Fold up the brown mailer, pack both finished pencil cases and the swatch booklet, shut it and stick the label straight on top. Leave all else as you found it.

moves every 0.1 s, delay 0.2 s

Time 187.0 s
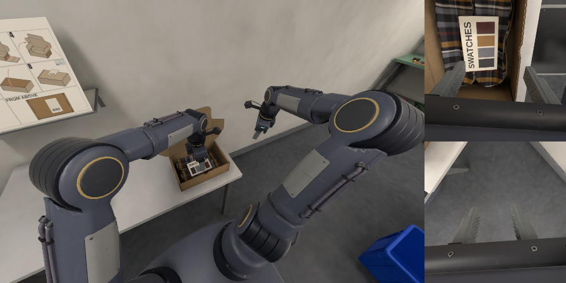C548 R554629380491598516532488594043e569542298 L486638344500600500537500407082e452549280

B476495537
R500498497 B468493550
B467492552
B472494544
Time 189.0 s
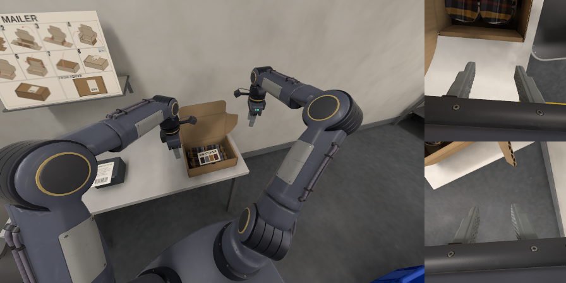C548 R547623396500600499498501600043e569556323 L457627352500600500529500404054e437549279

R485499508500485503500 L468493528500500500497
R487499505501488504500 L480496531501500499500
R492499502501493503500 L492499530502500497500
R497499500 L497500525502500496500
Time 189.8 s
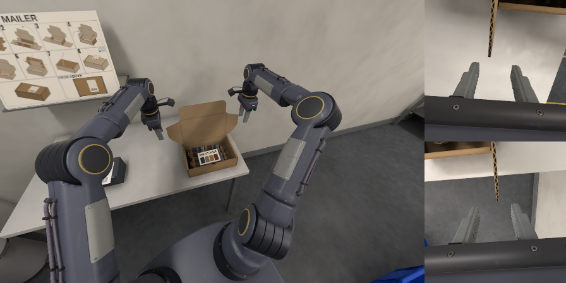C548 R540623401495600499471500596043e568560328 L441623372505600501529500404044e434563292

L500499499
hold
R499499498
R498499498
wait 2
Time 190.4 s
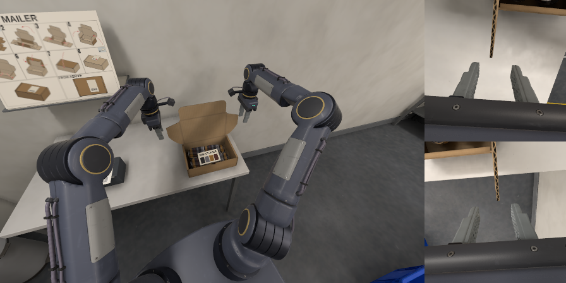C548 R540623401495600499471500596043e568560328 L441623372505600502529500404044e434563292

hold
R490498497499500500494 L509499503499501499494
R481498495498500499500 L518499507498502499500
R476499495498499499500 L523500509498502499500
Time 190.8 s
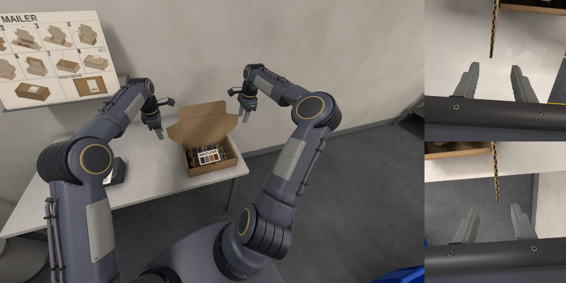C548 R538623401495600498471500596043e567560328 L442623372505600501528500404044e434564293

R478500494498499499500 L521500508498502499500
R486499495499500500494 L513499504499501500494
hold
L500499499
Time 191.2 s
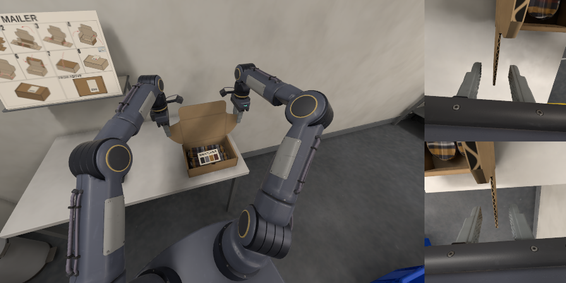C548 R530623399496600495471503596031e564560330 L450623376506600498526496403032e440571299

R500499499500500500494 L499499499500500500494
hold
R500499499500500500494 L499499498500500500494
L500500498
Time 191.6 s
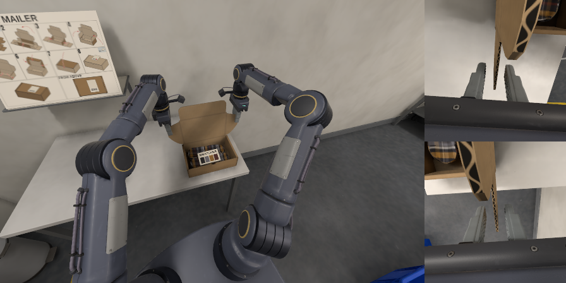C548 R530623399496600495471503596025e564560330 L450623376506600498526496404026e441571299

R499498499500500500494 L500500498501500500494
R499499499
R499499498500500500496 L499499498500500500495
R500499498
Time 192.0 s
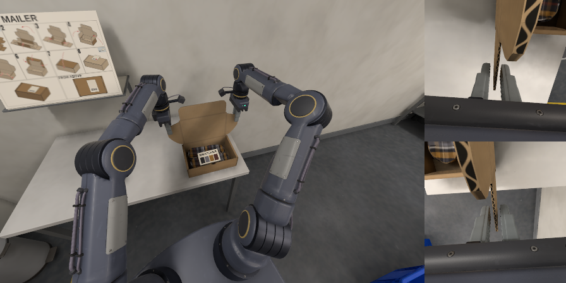C548 R530623399496600495471504596013e564560330 L450623376506600498526497403014e440571299

R500499499500500500497 L500499499500500499497
hold
R500499499500500500497
L500499498500500500497
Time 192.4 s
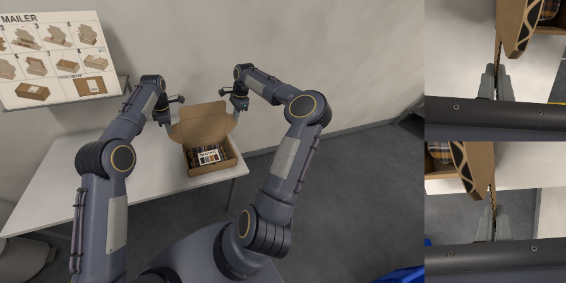C548 R530623399496600495471504596003e564560330 L450623376506600498526496404003e440571299

hold
R499499498501500500504
L499499498500500500504
hold
hold
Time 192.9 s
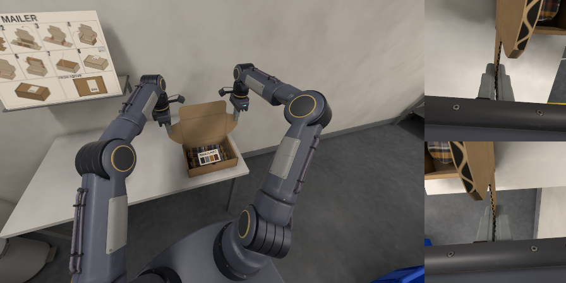C548 R530623399496600495471504596002e564560330 L450623376506600498526497404002e440571299

hold
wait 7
R500499496501506500500 L501499494501495500500
R501499492502512500500 L502499490502488500500
R502500487503519500500e507489485 L505499486504480501500
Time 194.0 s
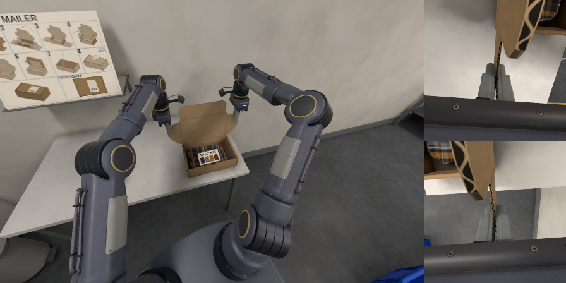C548 R530623399495600496474503596002e564559329 L450623375506600499529497404002e440570298

R502500484504525501500e507486480 L507499485504475501500
R501501483504528501500e504484478 L508500485504472500500
R500501483504529501500e501484478 L508500485504471500500
R499502483503529501500 L509500486504471500500
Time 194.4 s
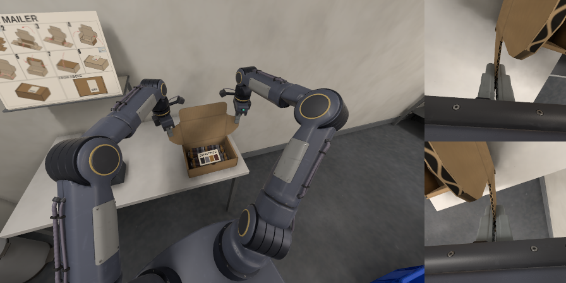C548 R531623394493600503506497600002e567553321 L453624370503600506558503419002e440558289

R498502483503529501500 L510500487505471500500
R496502484503528502500 L511501488505471499500
R495502484503529502500 L512501490505471499500
R493502486502529503500 L512501491504471498500
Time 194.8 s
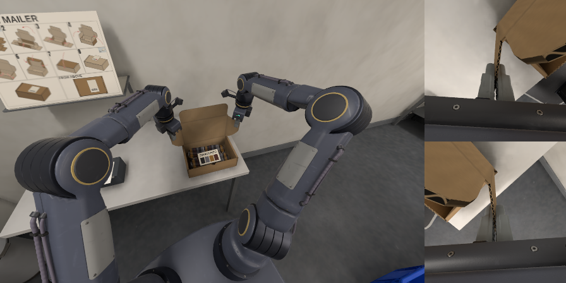C548 R530624387492599511546494589002e566547312 L457624365500599513586506449002e443551282

R492502487502529503500 L512501493504471498500
R491502489501528503500 L513501495504471497500e520496492
R490502490501528503500 L513501497504471497500
R489502490501529504500 L513501498504471497500
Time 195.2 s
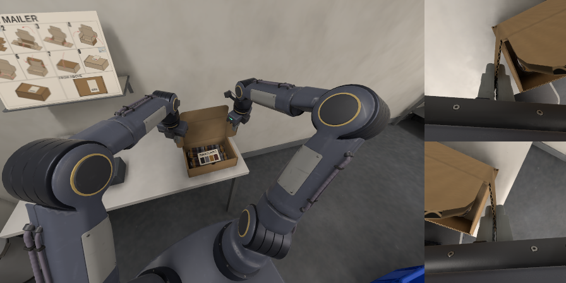C548 R527625382493598517578495563002e564543306 L462625363497598518599505488002e450548278

R489503489503527505500 L513502497506473497500
R492505488506522506500 L511503494509478498500
R494507488509516506500 L510505492511484499500
R498510488512511506500 L508508491514489501500
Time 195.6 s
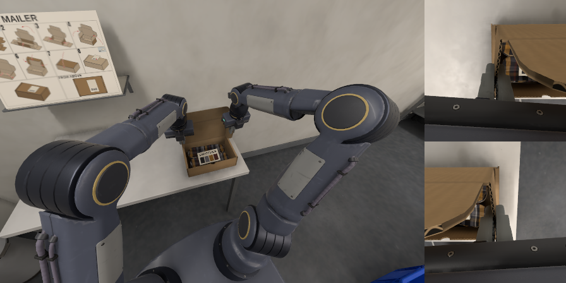C548 R523626378493597525596499529002e563540300 L467626362493597525596500527002e458546273

R500512488515507506500 L506510490517492503500
R503514488517503505500 L504512488517497504500
R504514489517501504500 L502513489517500505500
R504513491515499502500 L501511490515502506500
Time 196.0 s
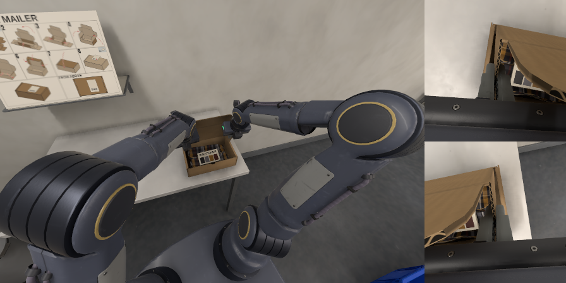C548 R522631374488588546598504519002e562537290 L470631359486588545593496537002e466542264

R504510493512498501500 L500509492511502505500
R502507495507497500500 L499505495508502504500
R500503497503499500500 L499502496
hold
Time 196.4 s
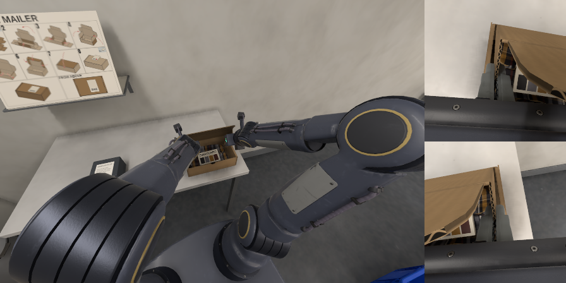C548 R524635372483578560597504523002e562536286 L471635356482578560594496533002e477543258

hold
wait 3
L500498500
hold
hold
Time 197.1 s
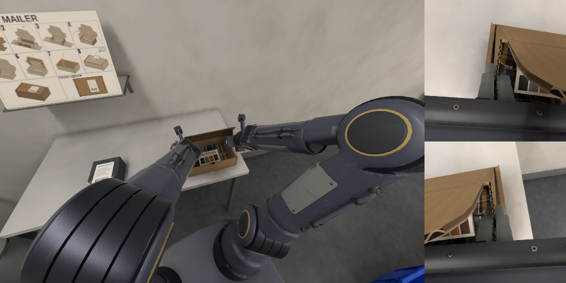C548 R524635372483577561597504522002e562536286 L470636355482578560594496533002e478543257

L500499499501500500514
hold
hold
hold
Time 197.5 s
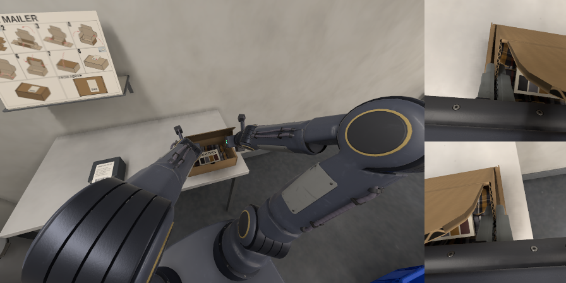C548 R524635372483577561597504522002e562536286 L471635356482578560594496533002e478543257

hold
hold
hold
L500503495497500499500
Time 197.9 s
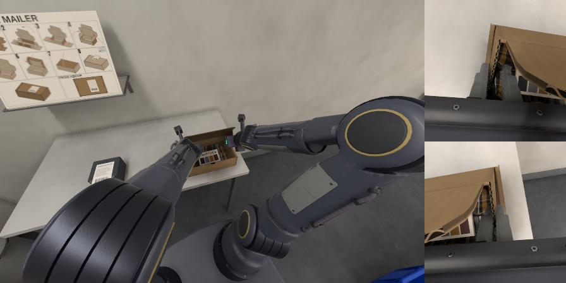C548 R524635372483577561597504523002e562536286 L471635356482577561594496533016e478543257

L502510490491500497500
L504513485487500495500
L507510481485501494503
L510499480485502495500
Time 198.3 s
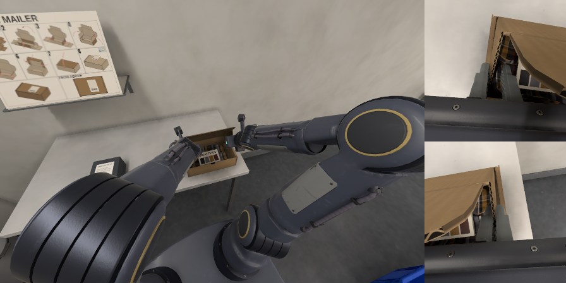C548 R524635372483577561597504523002e562536286 L472639353485584552594496534016e472542260

L513486482487504498506
L516476484488504499500
L520472486488503499500
L524472488488502498500
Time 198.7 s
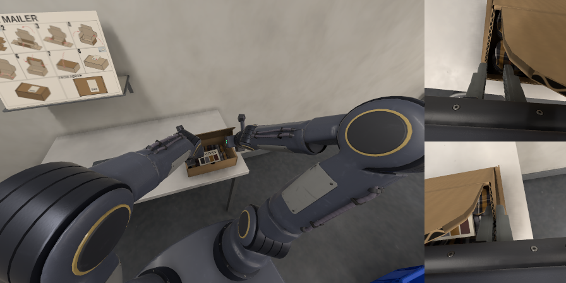C548 R524635372483577561597504522002e562536286 L476636346490592537595498531022e465540261

L529474491488501497500
L525480498490500497500
L518486506492500498500
L509492514494500499500
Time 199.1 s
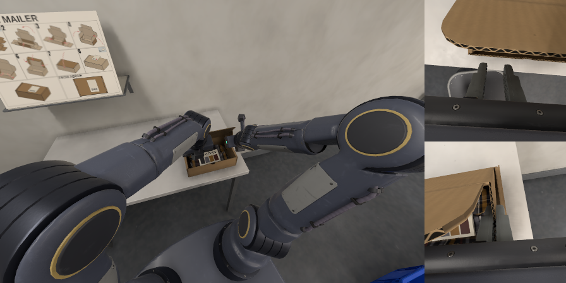C548 R524635372483577561597504522002e562536286 L488624343494598520596500529022e464541262

L504495520496500499500
L500499519498500499500
L498503514
L498504506
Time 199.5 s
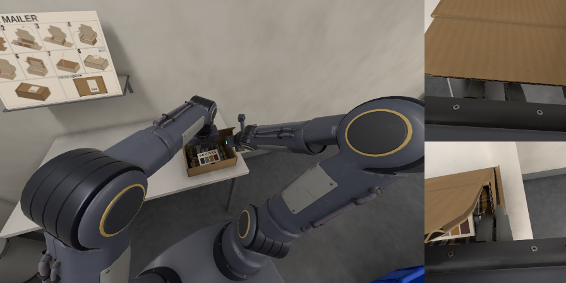C548 R524635371483578561597504522002e562536285 L490622350495599514596500529022e466546271

hold
hold
R500500499500500499514
hold
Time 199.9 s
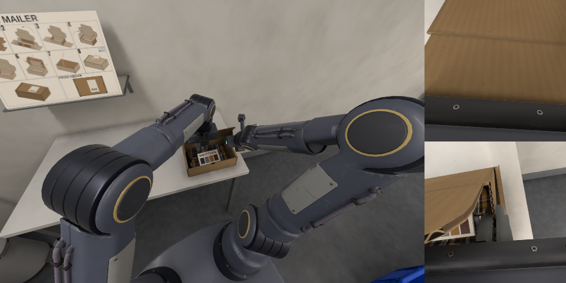C548 R524635371483577561597504522002e562536286 L490624352496599514596500529022e466547272

hold
hold
hold
R500503495496500499500
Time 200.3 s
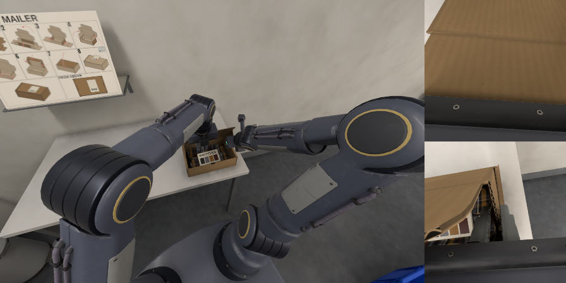C548 R524635371483578561597504522016e562536286 L490623352496599514596500529022e466547272

R502509486490500498500
R503511482486499497500
R503510482484499496496
R510504490486496496500
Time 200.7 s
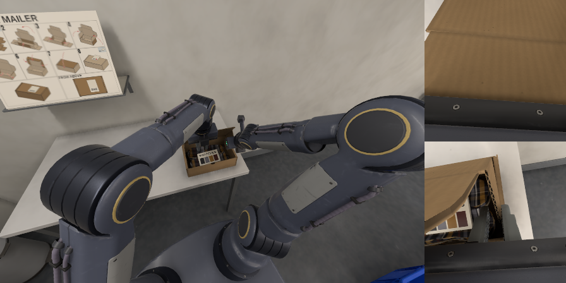C548 R525639367485585551597503522016e562537286 L490623352496599514596500529022e466547272

R522497501490492497500
R532492510494488498500
R536491514496484498500
R532493515496482497496
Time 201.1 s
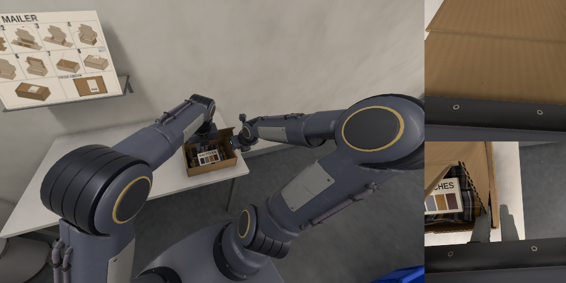C548 R531639366486592537596503529012e562537287 L490623352496599514596500529022e466547272

R524497515496481495500
R515500516496481494500
R511500517496481494500 L499500499
R508500519496481493500
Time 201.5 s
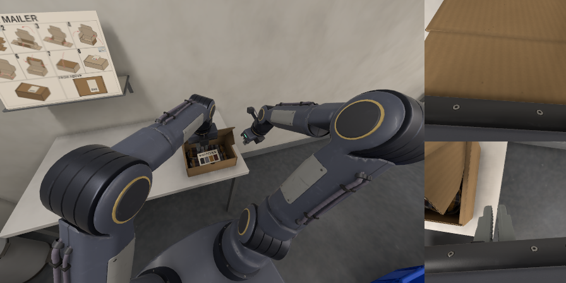C548 R543637374482595526584501555007e563539294 L490623352496599514596500529022e466546272

R505500519496482493500
R502501519497482493497e508513527
R500501519497481494500
R498501519497481495500
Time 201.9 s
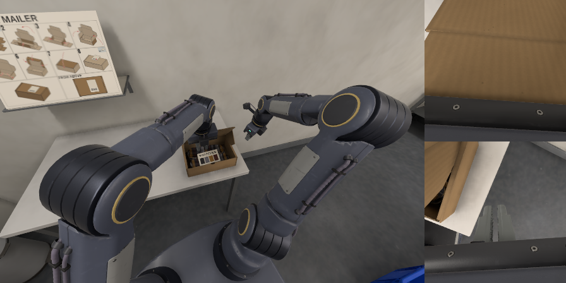C548 R546638382486598516566497575007e566543304 L490624352496599514596500529022e466546272

R495500518497482495500
R493501517497482495500
R491501517497481496500
R489502517497480497500
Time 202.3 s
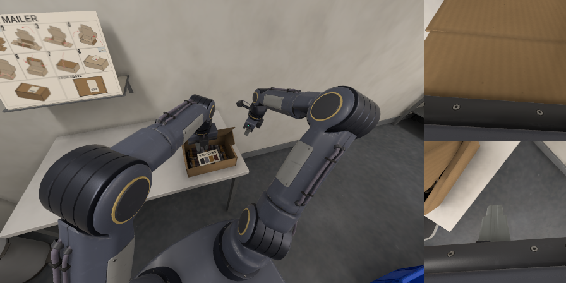C548 R544639390490599508544498590000e567549315 L490624352496599514596500529022e466546272

R488502517497481497500
R486502517496481497500
R485503516496481497500
R483504514496481497500
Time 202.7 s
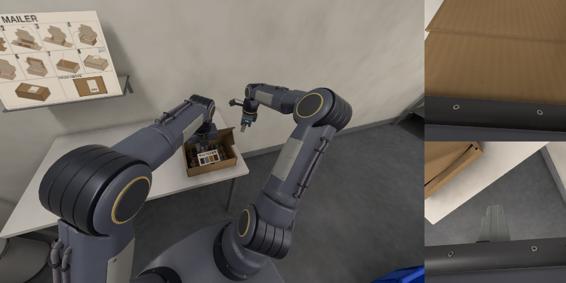C548 R539640398493600500516502599000e565557326 L490624352496599514596500529022e466546272

R479505513495481497500
R471506510494481496500
R461509505494483496500
R452511500494484496500
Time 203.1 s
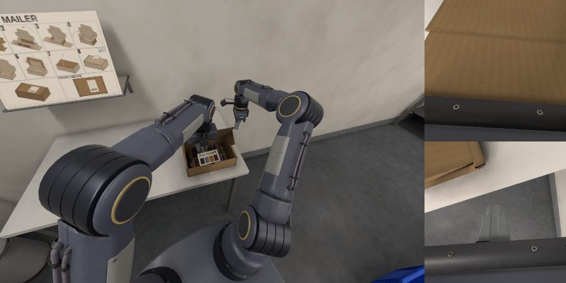C548 R531642403499600491489509599000e558565337 L489624351496599514596500529022e466546272

R449513495495488497500
R448513490496492498500
R449512485496497499500
R454512483497499499500 L500500499
